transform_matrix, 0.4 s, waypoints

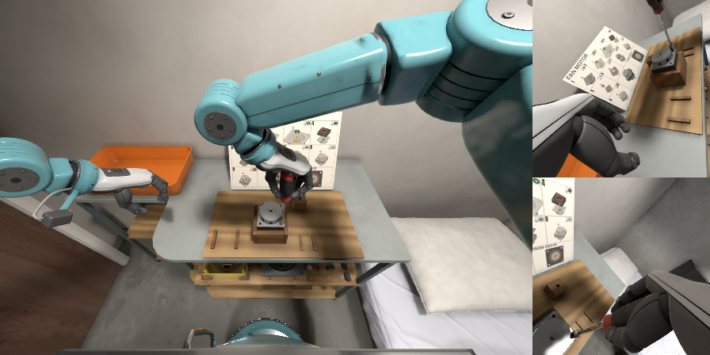R 390 -46 261, -5 0 -100, 10 -99 -1, 18, tips 15 29 124, 23 61 125, 6 62 123. L 399 286 202, -1 0 -100, -76 64 0, 31, tips 15 -24 124, 24 -70 125, 6 -70 125. Base. Head 0 47. Camera 144 -1 575, 68 0 -73, 0 -100 0
right matrix: 0.994 0.102 -0.048 0.390 0.102 -0.995 0.001 -0.046 -0.047 -0.006 -0.999 0.261; gripper: 0.018; thumb: 0.015 0.029 0.124; index: 0.023 0.061 0.125; middle: 0.006 0.062 0.123
left matrix: -0.645 -0.764 -0.008 0.399 -0.764 0.645 -0.005 0.286 0.009 0.003 -1.000 0.202; gripper: 0.031; thumb: 0.015 -0.024 0.124; index: 0.024 -0.070 0.125; middle: 0.006 -0.070 0.125
base: 0.000 0.000 0.000
head: 0.000 0.823

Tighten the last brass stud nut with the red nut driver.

right matrix: 0.888 -0.459 -0.019 0.394 -0.458 -0.888 0.026 -0.044 -0.029 -0.015 -0.999 0.262; gripper: 0.002; thumb: 0.018 0.044 0.120; index: 0.023 0.056 0.124; middle: 0.006 0.056 0.122
left matrix: -0.645 -0.764 -0.008 0.398 -0.764 0.645 -0.006 0.287 0.010 0.002 -1.000 0.202
head: 0.002 0.824
